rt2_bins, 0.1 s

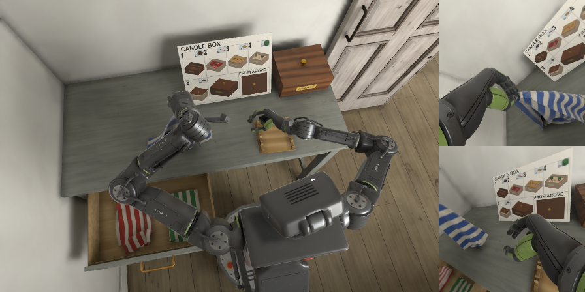R 466 -1 982, -2 84 -54, 100 5 3, 27, tips 15 27 124, 24 69 125, 6 69 125, -10 40 66, -21 39 59. L 468 270 1203, 25 29 -92, -96 -2 -27, 0, tips 17 -43 122, 23 -57 125, 6 -55 124, -10 -43 56, -22 -41 51. Base. Camera -18 210 2052, 36 -5 -93, -18 -98 -2

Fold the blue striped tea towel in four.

0 129 131 127 133 130 125 182 128 127 128 128 128 128 128 128 128 128 128 128 128 128 128 129 124 132 129 127 127 255 128 128 128 128 128 128 128 128 128 128 128 128 128 128 128 128 128 128
